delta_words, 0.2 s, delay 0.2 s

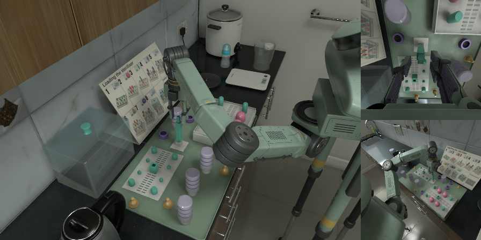R -24 674 844, 0 100 0, 91 0 -41, 42. Base. Camera 1701, -1 64 77, 100 2 0

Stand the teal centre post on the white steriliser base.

R down 41 tipaway 0 open 1 B500500500
